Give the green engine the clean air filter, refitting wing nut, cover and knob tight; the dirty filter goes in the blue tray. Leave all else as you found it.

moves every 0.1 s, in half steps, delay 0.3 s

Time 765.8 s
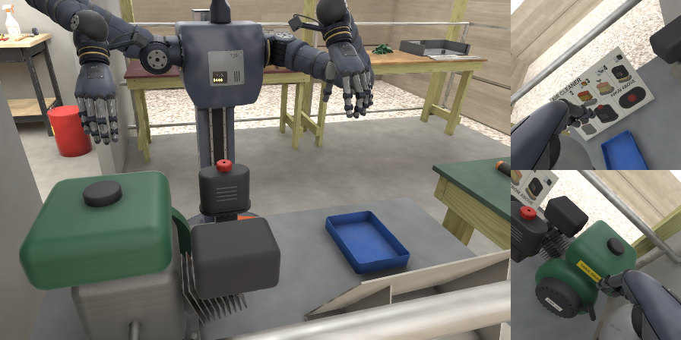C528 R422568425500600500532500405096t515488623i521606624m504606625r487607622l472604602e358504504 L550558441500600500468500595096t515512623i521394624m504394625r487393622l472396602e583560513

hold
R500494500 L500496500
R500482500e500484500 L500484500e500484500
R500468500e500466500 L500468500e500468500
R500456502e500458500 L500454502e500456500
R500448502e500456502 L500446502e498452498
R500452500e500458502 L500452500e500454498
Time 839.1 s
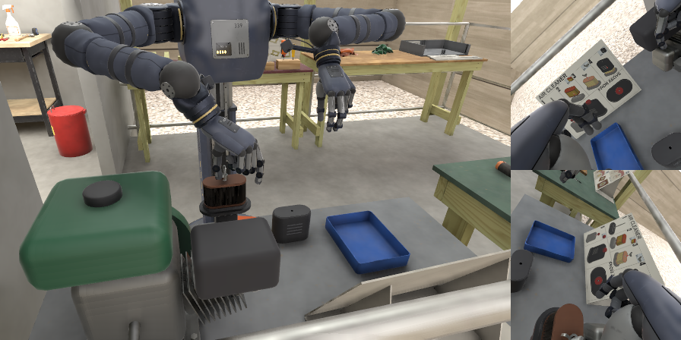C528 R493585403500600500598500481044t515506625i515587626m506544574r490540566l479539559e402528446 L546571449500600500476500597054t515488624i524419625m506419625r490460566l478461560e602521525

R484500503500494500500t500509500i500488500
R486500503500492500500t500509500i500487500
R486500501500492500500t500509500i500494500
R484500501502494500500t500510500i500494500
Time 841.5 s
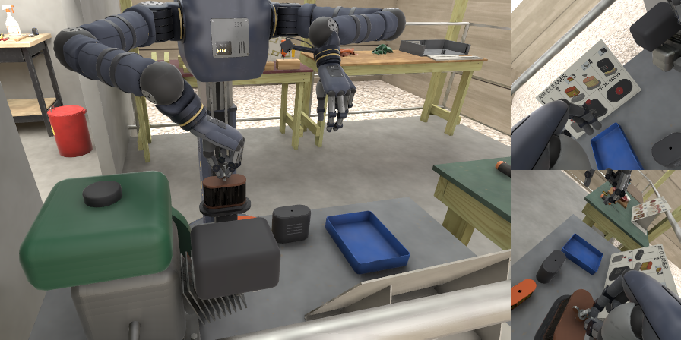C528 R486583404500600501597499526000t515538623i517553624m507545563r490543556l478542551e404531445 L546571449500600500476500597054t515488624i524419625m506419625r490460566l478461560e602521525

R500466500
R498462500l501500501
R500462500
R500476500
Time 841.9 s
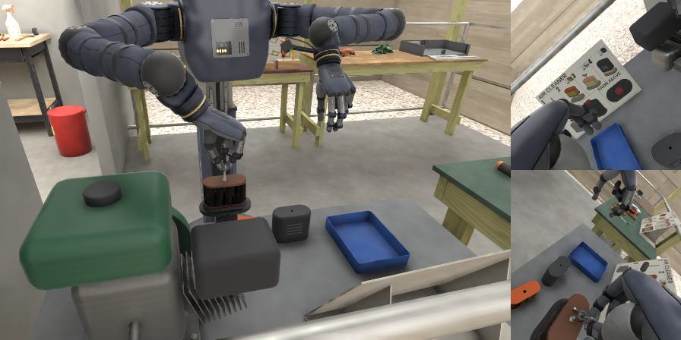C528 R487577404500600501595499532000t515538623i517553624m507545564r490543557l478542551e406529445 L546571449500600500476500597054t515488624i524419625m506419625r490460566l478461560e602521525

hold
Ri500497499
hold
R496498498500502500500 L494500497
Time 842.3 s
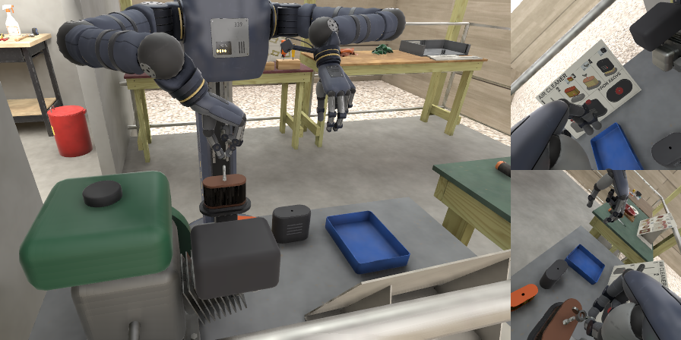C528 R487572404500600501595499531000t516538623i517553624m507545564r490543557l479542552e406527445 L546571449500600500476500597054t515488624i524419625m506419625r490460566l478461560e602521525

R475490490500516500500e474486504 L462498475
R452482478500530500500 L427496451
R439480470500538500500 L408496436
R437484466500538500500 L406496434e430494416
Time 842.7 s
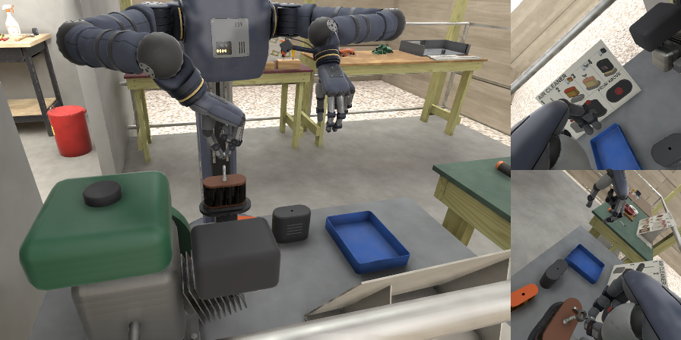C528 R485571403500600501596500527000t516538623i517553624m507545564r490543557l479542552e403525445 L543571447500600500476500597054t515488624i524419625m506419625r490460566l478461560e600521522

R441488465500538500500 L410496438e427492424
R445490465500538500500 L414496442e421496431
R447490465500536500500 L414498442e414498436
R444492461500536500500 L412498440
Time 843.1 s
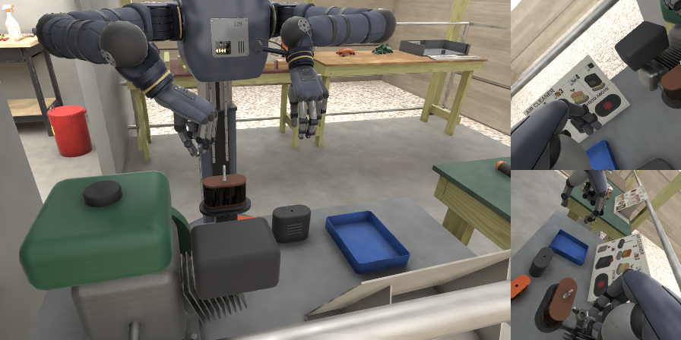C528 R471567396500600501600500498000t516538623i517553624m507545564r490543557l479542552e392522449 L523570433501600501476500597054t515488624i524419625m506419625r490460566l478461560e584520503

R442494459500538500500 L410498438
R442494459498538500500e473484515 L412506440
R444492463498536500500 L423534449
R451490466500534500500 L436562458
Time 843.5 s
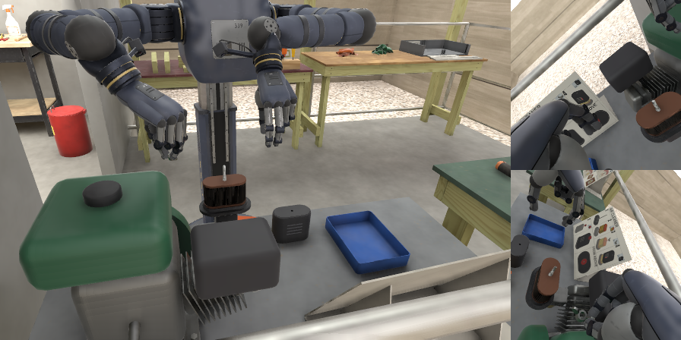C528 R459566388501600501595500470000t516538623i517553624m507545564r490543557l479542552e385522453 L503570419501600501476499597054t515488624i524419625m506419625r490460566l478461560e564520490

R470496479500522502500 L453584466
L468590475e451564494
R500500498 L485572487e472558501
L496544498e490534503
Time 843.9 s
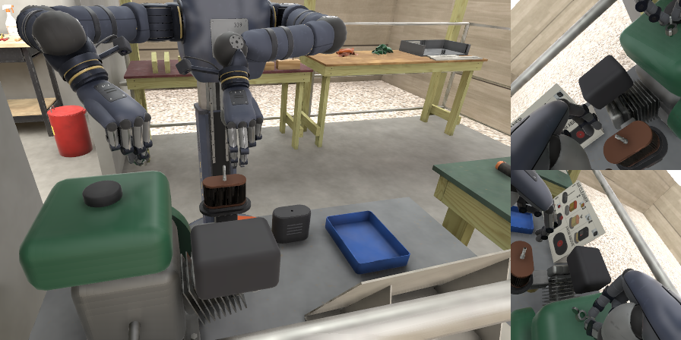C528 R448564381501600500586500448000t516538623i517553624m507545564r490543557l479542552e381520455 L488581410501600501476499597054t515488624i524419625m506419625r490460566l478461560e546528484

L502518502
hold
R500500502
hold
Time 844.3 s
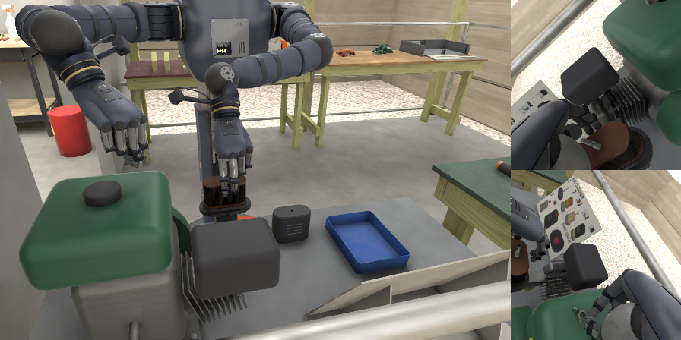C528 R448564380500600500585500448000t516538623i517553624m507545564r490543557l479542552e381520455 L486592408500600500476500597054t515488624i524419625m506419625r490460566l478461560e542536484

L500500500
hold
L498500500
L496500498
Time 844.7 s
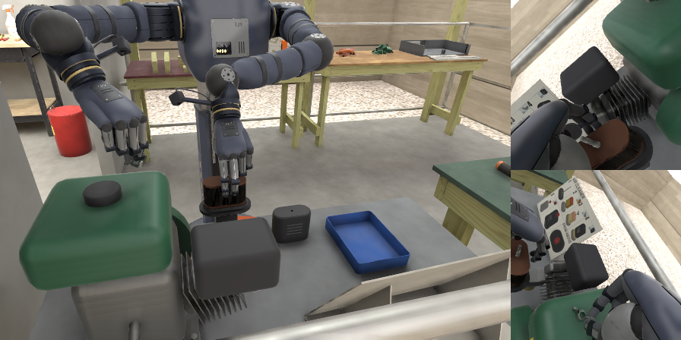C528 R448565380500600500586500448000t516538623i517553624m507545564r490543557l479542552e381520455 L486592408500600500476500597054t515488624i524419625m506419625r490460566l478461560e542536484

hold
hold
hold
Ri500497500 Lt500496500i500504500m500504500
Lt500489500i500511500m500511500
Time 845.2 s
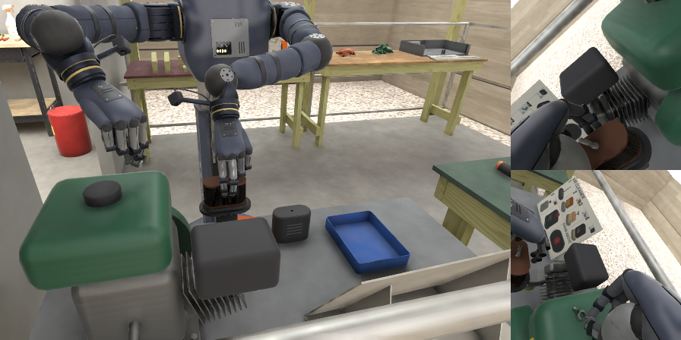C528 R448564380500600500586500448000t516538623i517553624m507545564r490543557l479542552e381520455 L485592408500600500476500597054t515488624i524419625m506419625r490460566l478461560e541536484

Rt500503499 Lt501489499i500505499m500505499r500500499l501499499
Rt500504499i501495499 Lt500498500i500502500m500502500r499500500l501500500
Lt500495499i500504499m500503499
Rt501505499i501495498 Lt501479495i499514498m499512497r500500498l500500498
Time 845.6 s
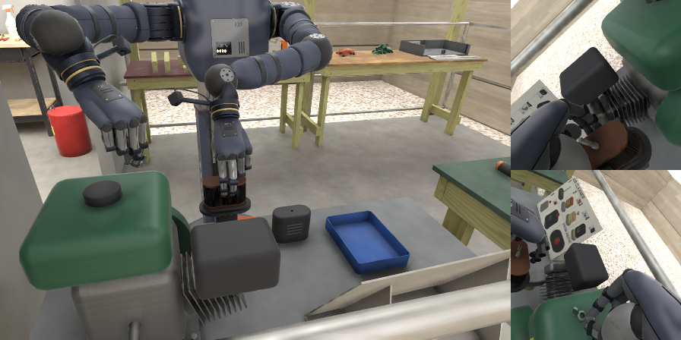C528 R448564380500600500586500448000t516538623i516553625m507545564r490543557l479542552e381520455 L485592408500600500476500597041t515482625i524426626m506425625r490460566l478461560e541536484

Lt503463487i498520495m499519494r500500497
Rt501506498 Lt505459484i498522494m499520493l501500497
L500496500t505458483m499521492r500500497l501499497
L500474500t505459484i498522494r500500497
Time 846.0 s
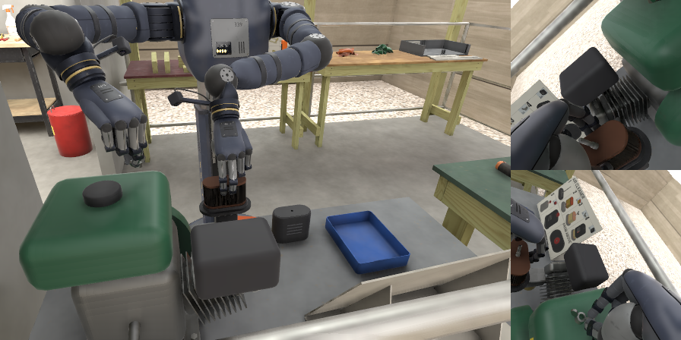C528 R448564380500600500586500448000t515538624i517552625m507545564r490543557l479542552e381520455 L485592408500600500476500597037t515480624i524427625m506427625r490460565l479461558e541536484

L500448500t504462485i497521494m500519493l500500498
L500426500t503467489i498518496m500516495r500500497l500500498
L500412500t503474493i498514497m500513497l500500498e506452497
L500406502t502479495i499512498m499511498r500499497l500499498e504448498
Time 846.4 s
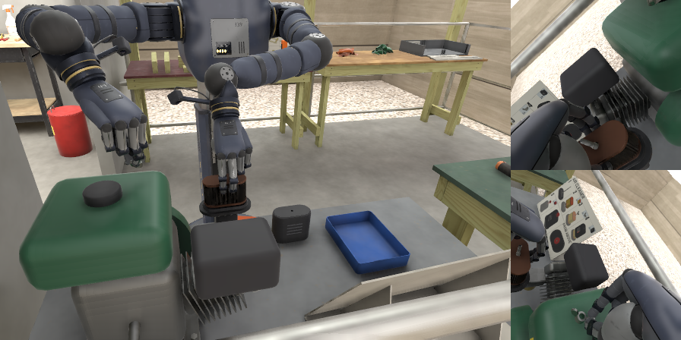C528 R448565380500600500586500448000t515539623i517553625m507545564r490543557l479542552e381520455 L485588407500600500476500597036t515479624i524428625m506428625r490460561l479460555e542533484

L500412502t502484497i499510498m499509498l500499498e502452498
L500448500t501488498i499508499m500507498r500499498
L500484500t501489498i499506499m500505498r500499499l500499499
Lt501486497m500506498l500499499
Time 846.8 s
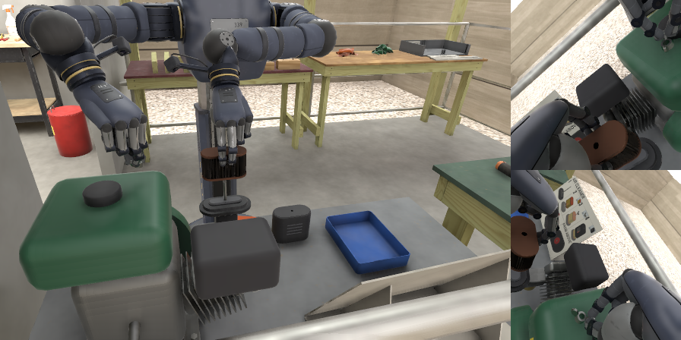C528 R448564380500600500586500448000t515539623i517553625m507545564r490543557l479542552e381519455 L485569408500600500476500597037t515479624i524428626m506427626r490460558l479460553e543523483

Lt502480496i499509498m500508498r499498499
L508502503t502474493i499513497m500512496
L543518512500504500500t503471492i499514497m500513496
L582536520500506500500t502472492i499514496
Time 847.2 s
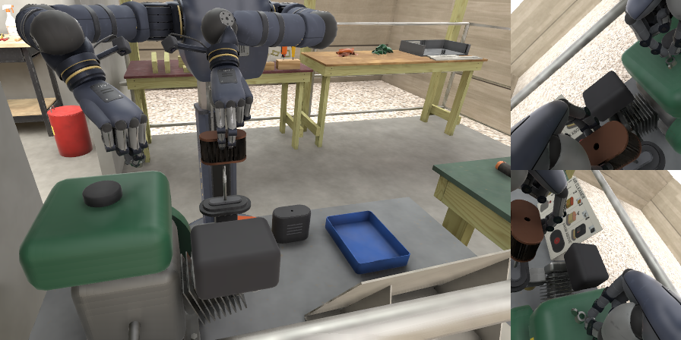C528 R448565380500600500586500448000t515539623i517553625m507545564r490543557l479542552e381519455 L485565407500600500476500597038t515480624i523428626m506427625r490459557l478458551e542522483

L603544525500508500500t502474493e601524531
L603544527500508502500t502475493i498513497m499512496e600520539
L601544529500508500500
L597542527502508500500t502476494i499512497m499511496
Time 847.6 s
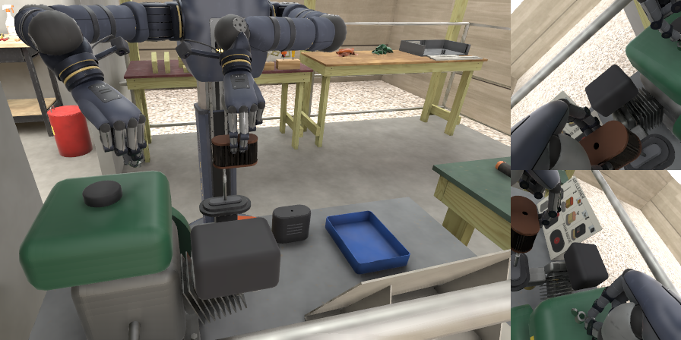C528 R448565380500600500585500448000t515539623i517553625m507545564r490543557l479542552e381519455 L494569410501600500478500598037t515479624i524428626m507428625r490457556l478458551e552525486

L597544527502508500500t502477494
L599542525500506500500i499512497e571518554
L603542527500506500500t502478495e568514558
L601542527502508500500e562516561
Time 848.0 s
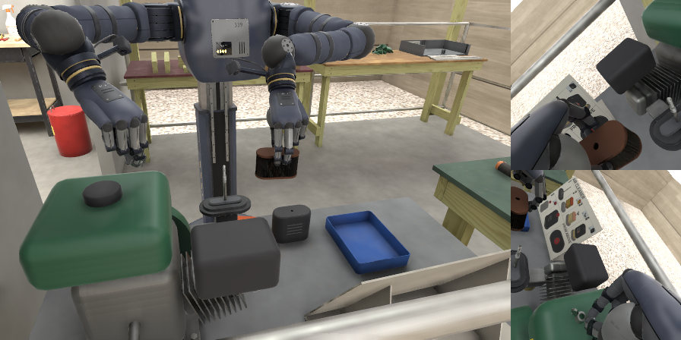C528 R448564380500600500586500448000t515539623i517553625m507545564r490543557l479542552e381520455 L519580416500600500485500599037t515480624i524428625m506428625r490457556l478458551e577531498

L599544527502508500500t502476494e556514561
L599544525500508500500
L599542525500508500500
L599542527500506500500
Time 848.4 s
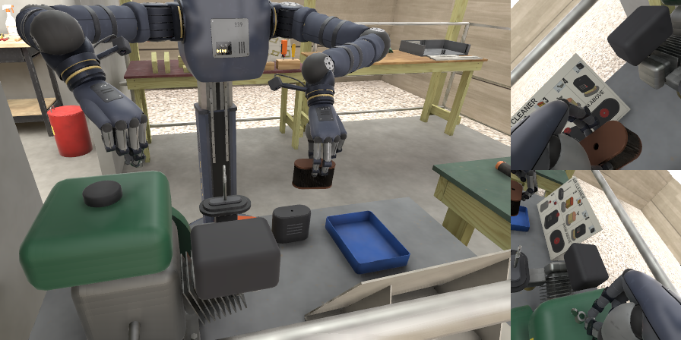C528 R448564380500600500586500448000t515539623i517553625m507545564r490543557l479542552e381520455 L542590421501600500491500600037t515480624i524428625m506428625r490457556l478458551e591535511

L597546527500506500500
L593552524500508500500e524508546
L576570519500508500500e513516531
L554588515500508500500e501530516
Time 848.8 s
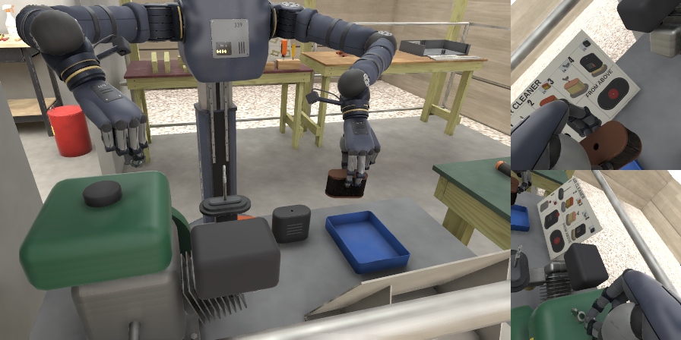C528 R448564380500600500586500448000t515539623i517553625m507545564r490543557l479542552e381520455 L561598426500600500495500600037t515480624i524428625m506428625r490457556l478458551e598537521

L527602508500508500500e488542501
L510600501498508500500e481544490
Rt502504499i501494498 L500564502
hold
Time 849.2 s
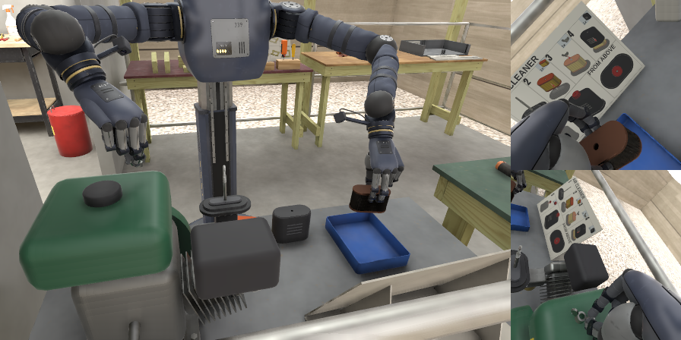C528 R448564381500600500586500448000t515539623i517553625m507545564r490543557l479542552e381520455 L579616431500600500502500600037t515480624i524428625m506428625r490457556l478458551e600544527

hold
L500498500
hold
L500506500
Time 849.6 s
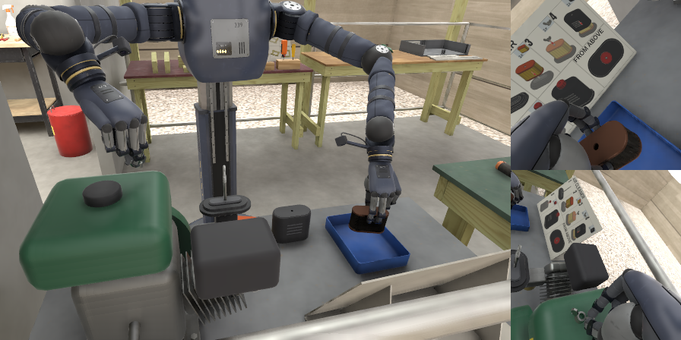C528 R448565380500600500586500448000t516538624i517552625m507545564r490543557l479542552e381520455 L579628431500600500505500600037t515480624i524428625m506428625r490457556l478458551e599548527

L500544500
L498580500
L498572502
L500542500
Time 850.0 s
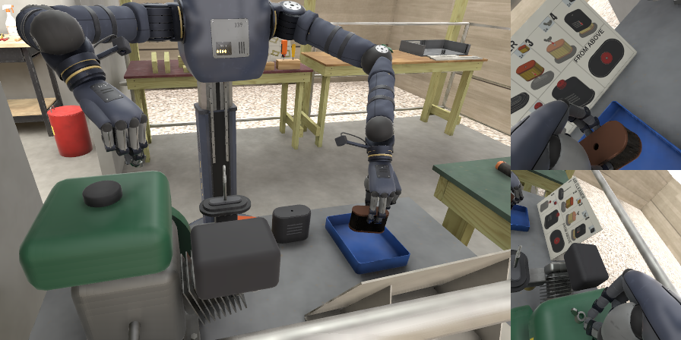C528 R448564380500600500586500448000t516538624i517552625m507545564r490543557l479542552e381520455 L579629431500600499505501600037t515480624i524428625m506428625r490457556l478458551e597550526

L500518500
hold
Lt502475493i499512497
hold
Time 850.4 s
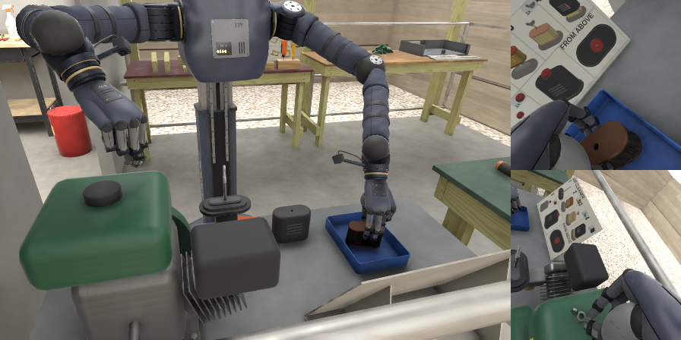C528 R448565380500600500586500448000t516538624i517552625m507545564r490543557l479542552e381520455 L579643431500600500505500600037t515480624i524428625m506428625r490457556l478458551e593556524

Lt502480496i499509498m500508498
Lt500493499i499503499m500503499
Lt500501500i500499500m500499500
Lt500502500i500498500m500498500
Lt500503500i500497500m500497500
Lt500504500i500496500m500496500
Lt500509500i500491500m500492500r500500503l500502504
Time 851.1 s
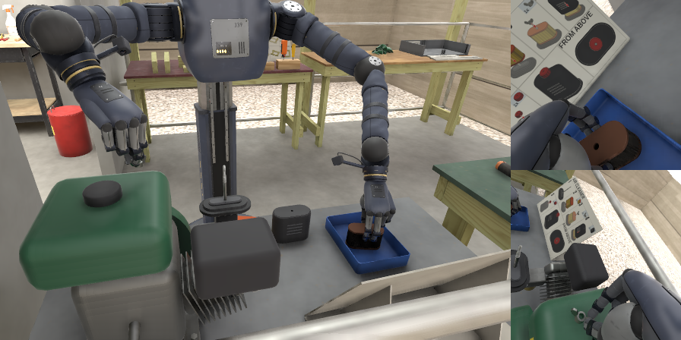C528 R448564380500600500586500448000t516538624i517552625m507545564r490543557l479542552e381520455 L579643431500600500505500600040t515482625i524427625m507426625r490457556l478458551e593556524

Lt500507500m500493500r500501504l500501503
Lt500504500r500502507l501502506
Ll501500503
L500492500r500500503l500500503
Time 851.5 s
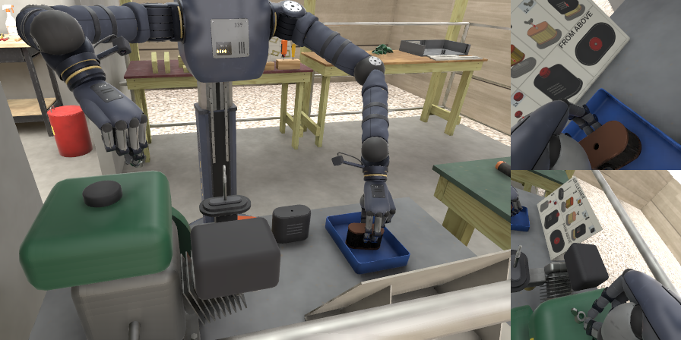C528 R448564380500600500586500448000t516538624i517552625m507545564r490543557l479542552e381520455 L579643431500600500505500600056t515489625i524418625m507419625r490458559l478460554e593556524

L500454500r500500502l500500502
L498416500r500500502e529454513
L478408506
Rt500506499i500495499 L451424513l501500501
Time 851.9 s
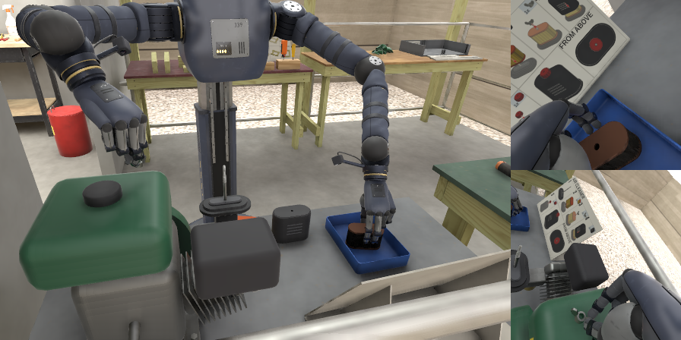C528 R448565380500600500586500448000t516538624i517552625m507545564r490543557l479542552e381520455 L579639431500600500505500600058t515490625i524417625m507417625r490459564l478460557e595554525

L425456515r500501501
L405486517
Rt501507498i501493498 L395500520l500501501
L395502520e480518478
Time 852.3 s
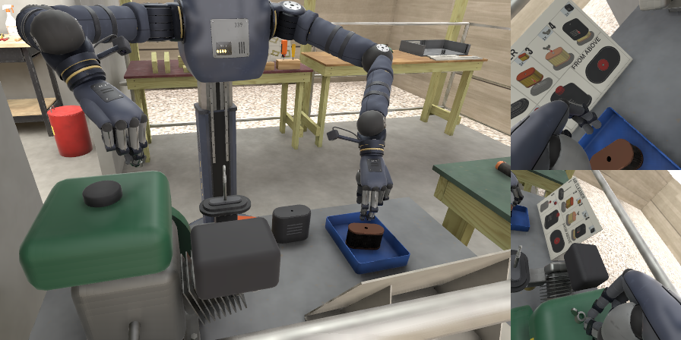C528 R448564381500600500586500448000t515538624i516553625m507545564r490543557l479542552e381520455 L569623433500600499505501600058t515490625i524417625m507417625r490459565l479460559e599547527

L395502520
L396500522
L396500522
L395500520
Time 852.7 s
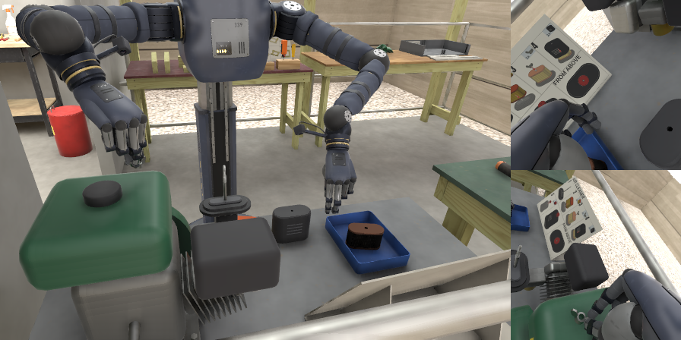C528 R448564380500600500586500448000t515538624i516552625m507545564r490543557l479542552e381520455 L546623437500600499505501600058t515490625i524417625m507417625r490460566l478461560e595552524

L395500520e456524462
L397500520
L397506512
L398514502
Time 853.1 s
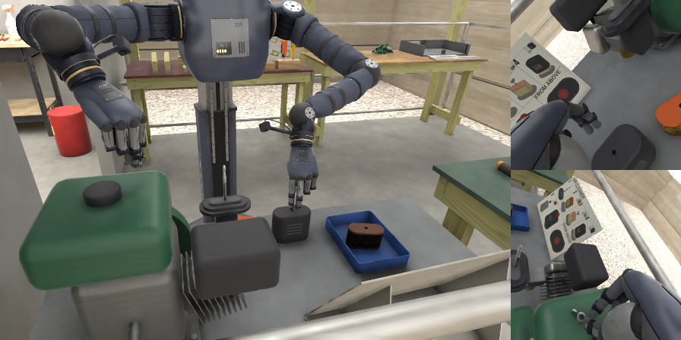C528 R448564380500600500586500448000t515538624i516552625m507545564r490543557l479542552e381520455 L523623442500600500505500600058t515490625i524417625m507417625r490460566l478461560e587558517

L404526483e421526453
L417532468
L449520475
L483506494
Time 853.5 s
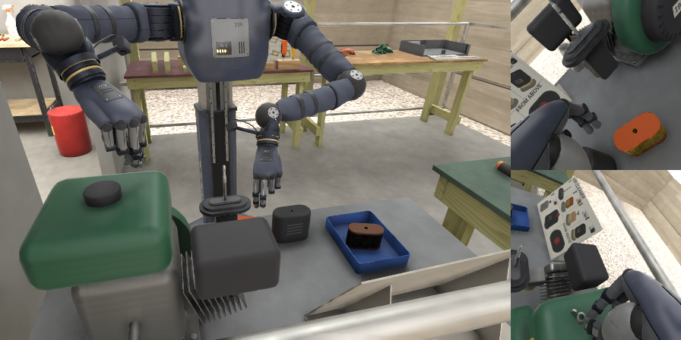C528 R448564381500600500586500448000t515538624i516552625m507545564r490543557l479542552e381520455 L501626442500600500505500600058t515490625i524417625m507417625r490460566l478461560e572565508

L502500502
hold
hold
hold
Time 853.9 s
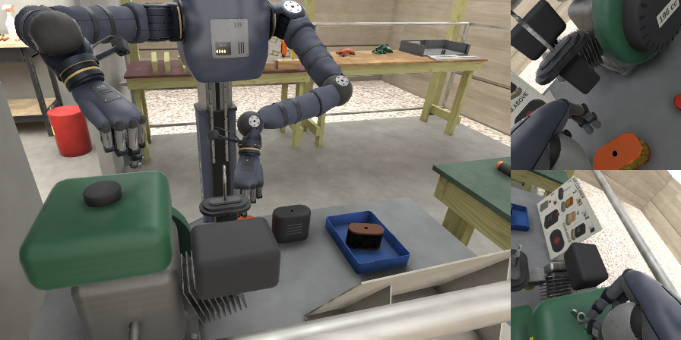C528 R448564380500600500586500448000t515538624i516552625m507545564r490543557l479542552e381520455 L494629439500600500505500600058t515490625i524417625m507417625r490460566l478461560e565567504

L500500498
L500500498
hold
hold
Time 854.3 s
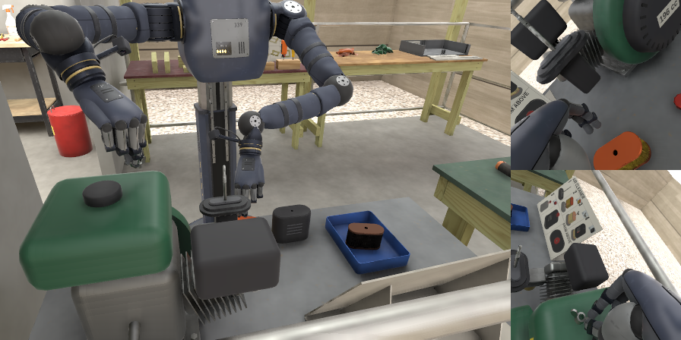C528 R448565380500600500586500448000t515538624i516552625m507545564r490543557l479542552e381520455 L494629439500600500505500600058t515490625i524417625m507417625r490460566l478461560e565567505

L500500500
hold
L500518500500502500500
L500548498500504500500
L498560498
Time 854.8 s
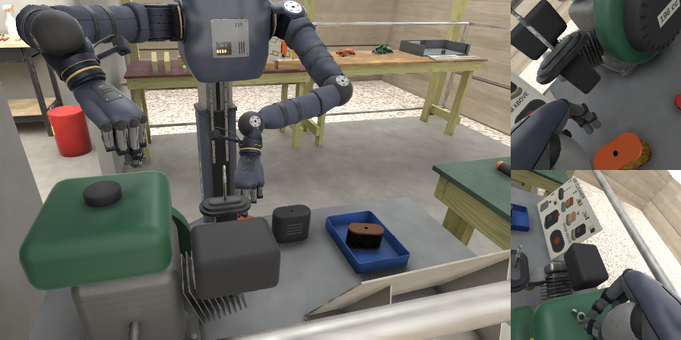C528 R448564380500600500586500448000t515538624i516552626m507545564r490543557l479542552e381520455 L494629439500600500505500600058t515490625i524417625m507417625r490460566l478461560e565567504

L498548500500502500500
L500534500e490508503
L500528500e492506501
L500520500
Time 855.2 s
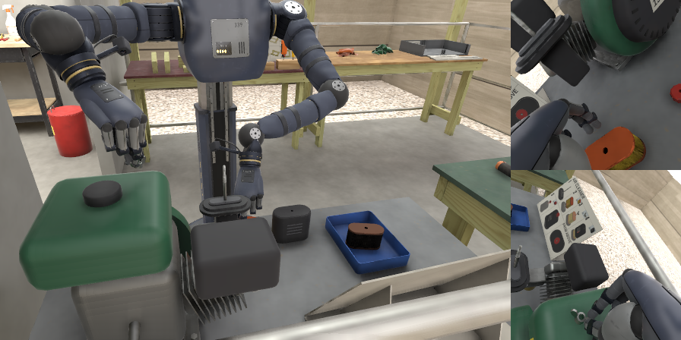C528 R448564380500600500586500448000t515538624i516552625m507545564r490543557l479542552e381520455 L494639439500600500507500600058t515490625i524417625m507417625r490460566l478461560e562571506

hold
L500502500
hold
hold
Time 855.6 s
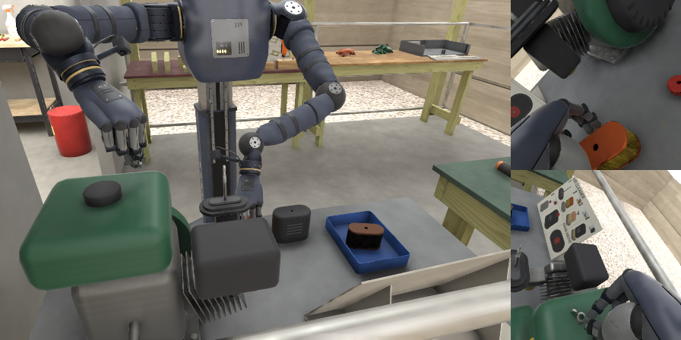C528 R448564380500600500586500448000t515538624i516552626m507545564r490543557l479542552e381520455 L494644439500600500507500600058t515490625i524417625m507417625r490460566l478461560e561572507

Lt500492500i500509500m500508500
Lt500488500i500512500m500512500
Lt500489500i500511500m500511500
Lt500496500i500502500m500502500
Lt501482496i499507499m499507498r500499498l501499498
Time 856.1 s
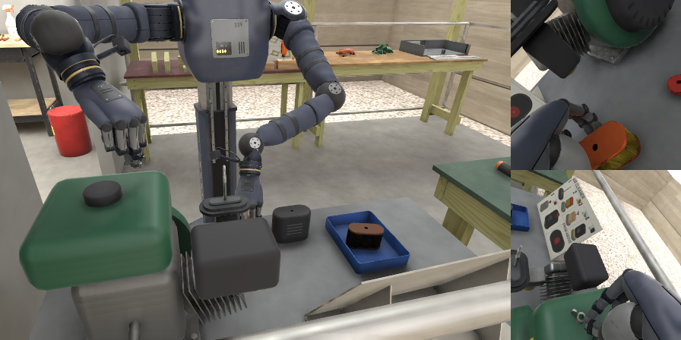C528 R448564380500600500586500448000t515538624i516552625m507545564r490543557l479542552e381520455 L494644439500600500507500600045t515484625i524424625m507424625r490460566l478461560e560572507

Lt503466489i498515496m499514495r500500497
Lt504459484i498521494m499519492l501500497
Lt504462485m499520492r500500497l501500497
L500482502t504461485i498524493m499522492r500500497
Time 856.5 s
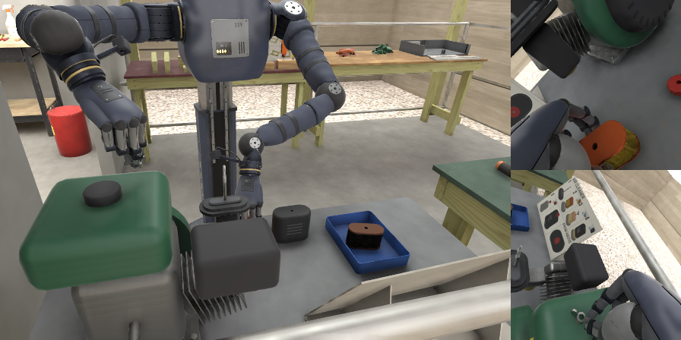C528 R448564380500600500586500448000t515538624i516552625m507545564r490543557l479542552e381520455 L494644439500600500507500600037t515479624i523426625m506427625r490460564l479461558e561572507

L499450506t504464487i498522494m499521493r500500497l500500498
L497428510t503468489i498518495m500517494r500500497l500500498
L496426516t503474492i498515497m500514496l500500498e523470490
L496426518t502481495i499511498m500510497r500499497l500499498e521468488
